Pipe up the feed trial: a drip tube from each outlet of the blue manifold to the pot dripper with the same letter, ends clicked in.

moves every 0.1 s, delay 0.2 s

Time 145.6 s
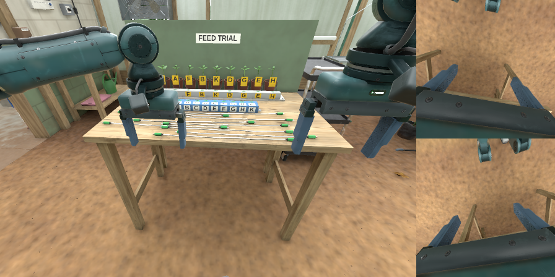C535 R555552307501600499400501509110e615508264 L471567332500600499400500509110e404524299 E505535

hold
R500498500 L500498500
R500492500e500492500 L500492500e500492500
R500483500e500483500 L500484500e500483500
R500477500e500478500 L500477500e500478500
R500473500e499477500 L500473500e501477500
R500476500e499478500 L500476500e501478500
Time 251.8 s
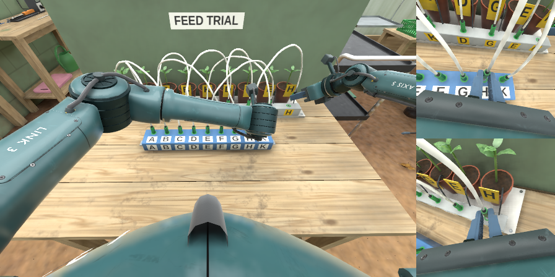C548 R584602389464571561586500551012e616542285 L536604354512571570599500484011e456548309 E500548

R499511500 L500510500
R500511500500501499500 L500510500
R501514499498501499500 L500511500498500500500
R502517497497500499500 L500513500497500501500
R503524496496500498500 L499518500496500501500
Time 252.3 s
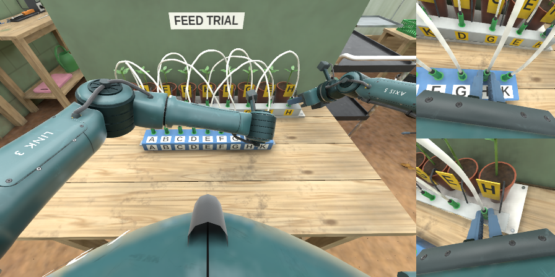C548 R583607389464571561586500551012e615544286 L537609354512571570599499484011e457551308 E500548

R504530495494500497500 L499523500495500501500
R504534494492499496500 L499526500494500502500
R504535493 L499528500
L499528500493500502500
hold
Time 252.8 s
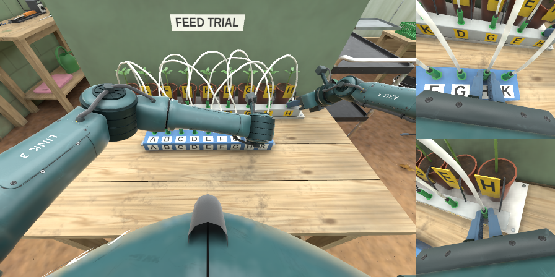C547 R584609391465571562586499550012e615546288 L538611355512571569599499483012e459553309 E500548

R504529494492499497500 L499520500494500502500
R503524495494499498500 L499516500495500501500
R502515497496499499500 L499510500497500501500
R501507499498499500500 L499503500499499501500
R500501500499500500500 L499498500500499501500
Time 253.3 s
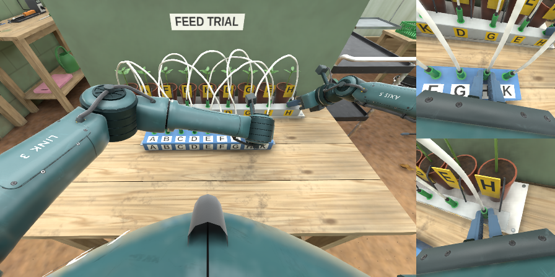C548 R584608390465570562586499551012e615546287 L537611354513571570599499483011e458553309 E500548

R500497501500500501500 L500495500501500500500
hold
R500496501 L500494500
hold
hold
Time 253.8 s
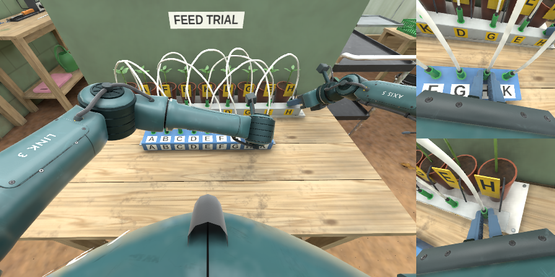C548 R583608389464571561586500551012e615545285 L537610353512571570599500483011e457552308 E500548

R500496501501500500514 L500494500502500500514
hold
L499499498
hold
R501502498 L499501498
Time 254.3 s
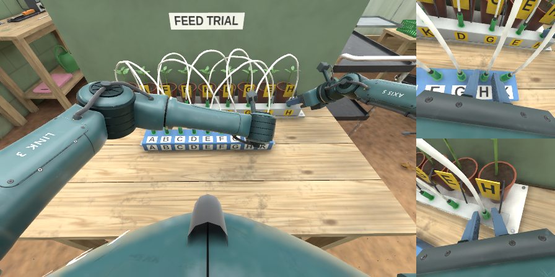C548 R583607390464570561586500551026e615545286 L537609354512570571599500483025e457551308 E500548

R503500494e504495496 L499497495
R507499487 L499490492
R512498479 L498484489
R516496469 L498478486
R518492460 L498473483499500501500e497483502
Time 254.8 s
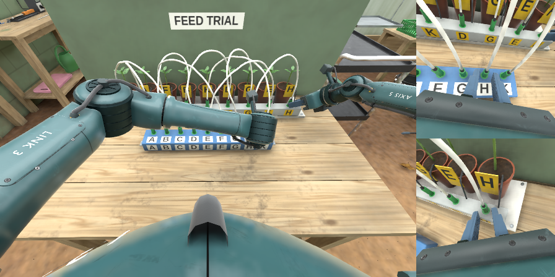C548 R586607384464570561586500551026e619543281 L536605351512570571599500483025e456549309 E500548

R514486454500499499500 L497472480498501501500e496480502
R507481450499498498500 L496474479498502502500
R499478451498498497500 L491479479498502503500
R493477455497498496500 L484484479497502504500
R491479462497497496500 L475489481497503504500
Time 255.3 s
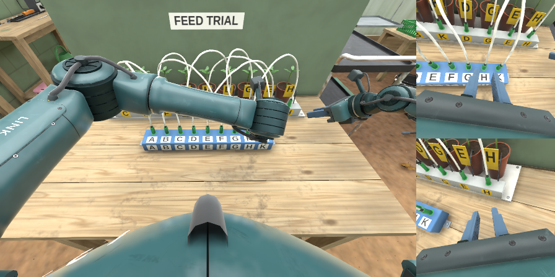C548 R592599360465572560585498552026e632538258 L534591340512572569598502481025e452540310 E500548

R492483469497497496500 L465493485497503503500
R495488475497498497500 L456496488497502503500
R498493479498498497500 L448498490498502503500
R499495482498498497500 L444499491498502503500e446492491
R500495483498498497500e501503488 L442499492497502503500
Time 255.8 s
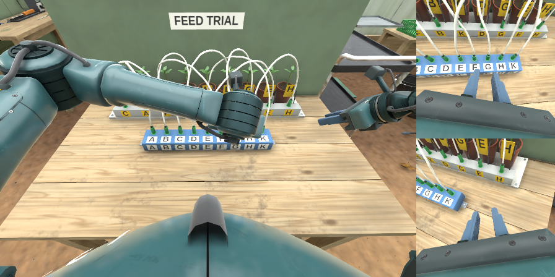C548 R589591344467576556583495555026e635539245 L516587332511576565597507476025e439537310 E500548

R500495483498498497500 L442499492497502503500
R501495483498498497500 L442499492498502503500
R501496483498499497500 L442499492498502503500
R500496484498499497500 L442498492498502503500
R500496484498498497500 L442499491498502503500
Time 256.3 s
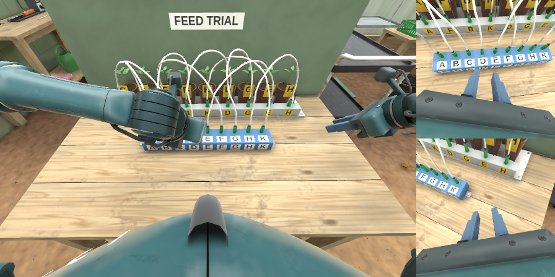C548 R589588334470580552581492559026e636541237 L482586328509579561595511471025e401533297 E500548

R500495484499498497500 L443499492497501503500e450498449
R501496484499498498500 L448498493498501503500
R501497487498499498500 L456498494498501502500
R500497491 L466500495498501502500
R500498494499499499500 L477500498
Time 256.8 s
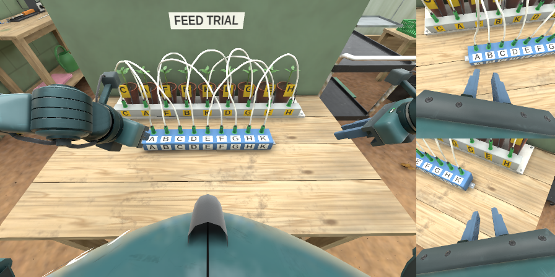C548 R589585326473583549579489561026e636543231 L453585323508582557594513468025e376534270 E500548

R501500496 L487500499
hold
L499500500
hold
hold
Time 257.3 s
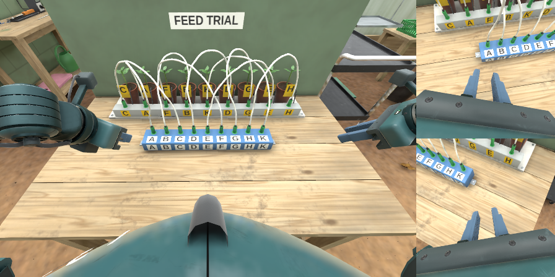C548 R589585324473583548578489562026e636543229 L446585322507582556593514467025e373536263 E500548

hold
hold
hold
hold
hold
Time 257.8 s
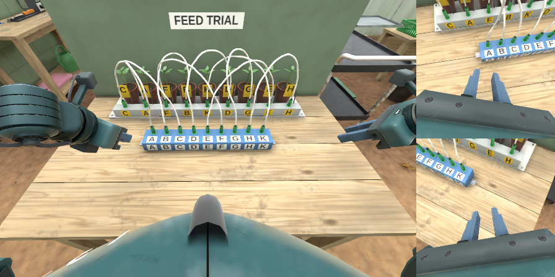C548 R589585324473583548578489562026e636543229 L446585322507582556593514467025e373536263 E500548

hold
hold
hold
hold
hold
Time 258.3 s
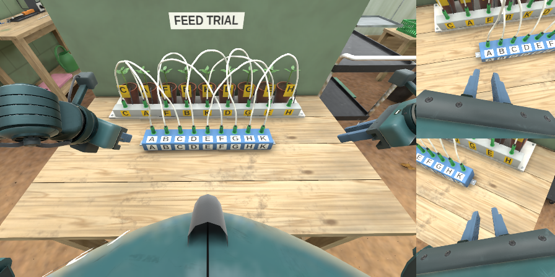C548 R589585324473583548578489562026e636543229 L446585322507582556593514467025e373536263 E500548

hold
hold
hold
hold
hold
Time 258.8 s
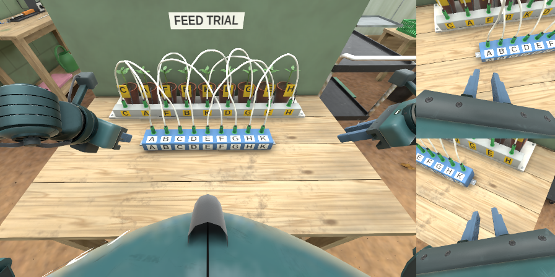C548 R589585324473583548578489562026e636543229 L446585322507582556593514467025e373536263 E500548

done
